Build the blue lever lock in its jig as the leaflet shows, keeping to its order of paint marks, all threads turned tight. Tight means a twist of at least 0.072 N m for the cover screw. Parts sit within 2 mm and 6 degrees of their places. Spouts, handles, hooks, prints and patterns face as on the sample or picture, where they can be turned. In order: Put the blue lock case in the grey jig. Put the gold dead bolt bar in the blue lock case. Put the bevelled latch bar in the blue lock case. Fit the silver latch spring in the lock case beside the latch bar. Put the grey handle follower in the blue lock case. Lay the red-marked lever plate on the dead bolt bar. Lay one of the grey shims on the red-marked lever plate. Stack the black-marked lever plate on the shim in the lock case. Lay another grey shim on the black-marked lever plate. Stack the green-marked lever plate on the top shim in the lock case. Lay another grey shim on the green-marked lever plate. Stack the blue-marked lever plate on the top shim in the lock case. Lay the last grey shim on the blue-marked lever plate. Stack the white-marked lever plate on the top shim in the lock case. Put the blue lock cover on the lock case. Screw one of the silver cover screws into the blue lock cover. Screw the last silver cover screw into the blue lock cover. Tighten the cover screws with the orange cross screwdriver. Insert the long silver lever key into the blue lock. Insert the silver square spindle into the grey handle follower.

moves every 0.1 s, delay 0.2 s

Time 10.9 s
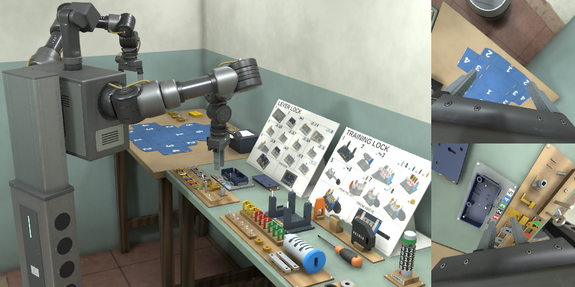C518 R502685736501600500470501405032e525586687 L405633851500600500423500564110e347553829

R477503484499464501500e500500502
R484506489500474501500
R490509493500485500500
R495507497500493500500
hold
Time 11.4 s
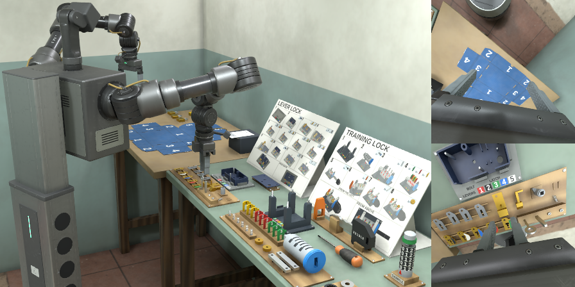C518 R490686727500600500538500407032e524585688 L405633851500600500423500564110e347553829

hold
hold
R500511500e502513501
R500521499500501500500e504525501
R500523499e503527502
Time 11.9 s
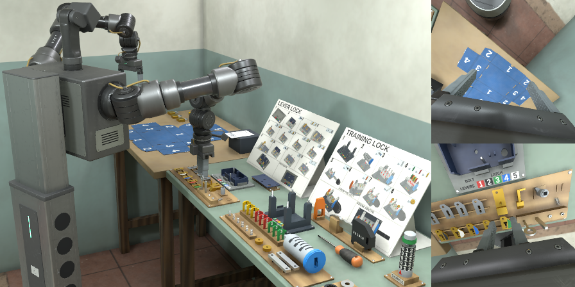C518 R488688726500600500544500410032e524587689 L405633851500600500423500564110e347553829

R500518500
R499511500
hold
R500501500
R500500500500500500482
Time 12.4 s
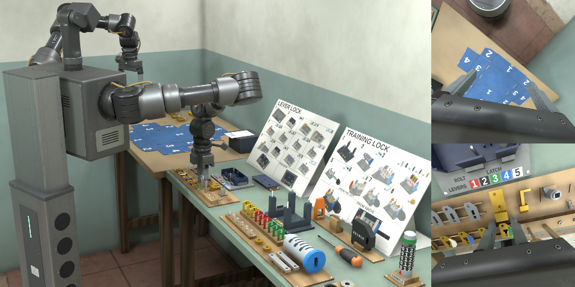C518 R488697726500600500543500410032e526597690 L405633851500600500423500564110e347553829

hold
hold
hold
R500498500
R500488500
R501477502
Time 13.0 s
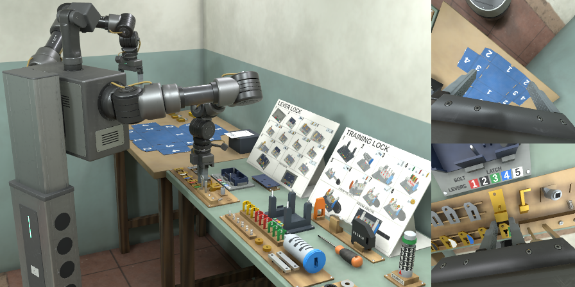C518 R488697726500600500543500410025e526597690 L405633851500600500423500564110e347553829

R507471511
R515472521
R524481533
R530493540500501500500e495493516
R530500540e494497521
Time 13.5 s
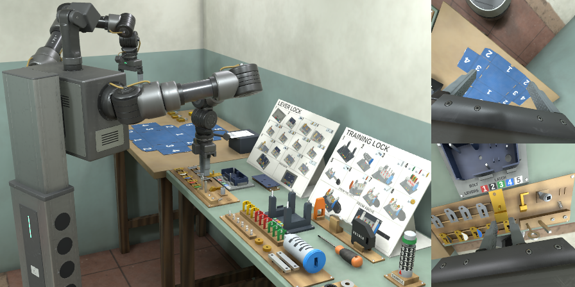C518 R491687730500600500543500410025e525589689 L405633851500600500423500564110e347553829

R526502535
R517505523
R510507513
R504506505
hold
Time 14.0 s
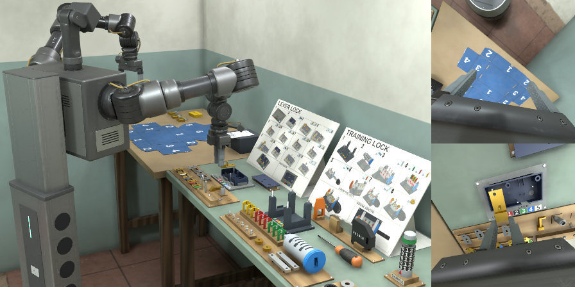C518 R504686749500600500542500409025e522588698 L405633852500600500423500564110e347553829

hold
hold
hold
R500501499
R499503499
R499505499
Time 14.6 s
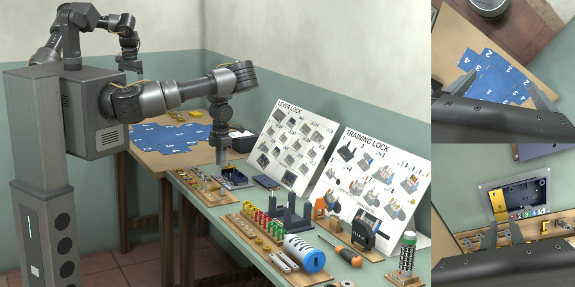C518 R505688750500600500542500409025e522589699 L405633851500600500423500564110e347553829

R499505500
R500505500
R500505500
R500505500
R500505500
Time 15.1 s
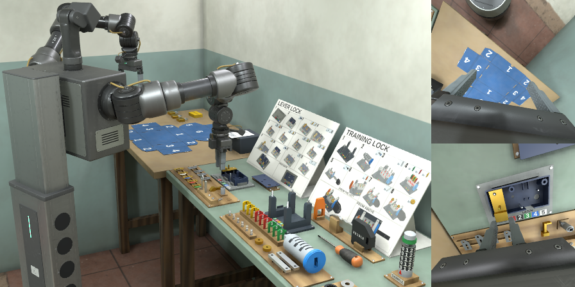C518 R505690750500600500542500409025e522591699 L405633851500600500423500564110e347553829

R500504500
R500504500
R500504500
R500505499
R500505500
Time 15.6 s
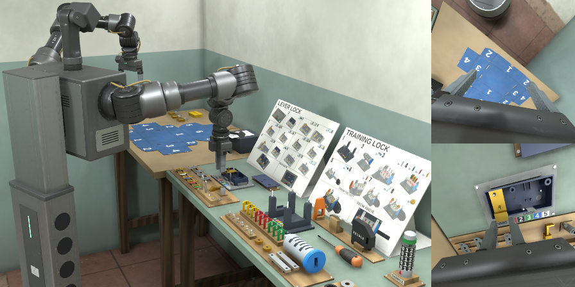C518 R505693750500600500542500409025e523593700 L405633851500600500423500564110e347553829

R500505500
R499505500
R499504500
R500502500
R500501500500501500510
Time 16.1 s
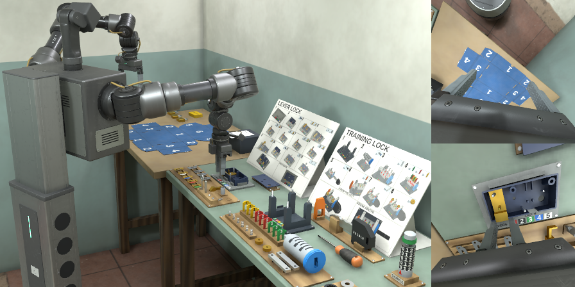C518 R505696750500600500542500409025e523595700 L405633851500600500423500564110e347553829

R500500500500501500507
R500500500500500500500
hold
hold
hold
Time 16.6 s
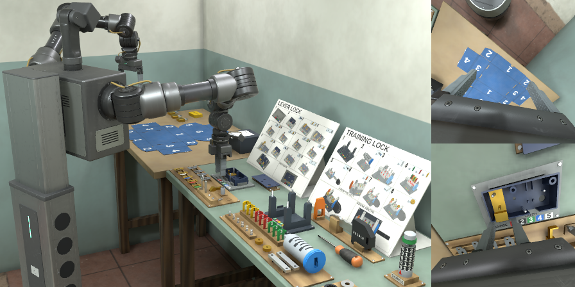C518 R505696750500600500542500409032e523595700 L405633851500600500423500564110e347553829

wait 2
R500488500
R500476497500500500479
R498472485
R496477469e505481471
R496487455
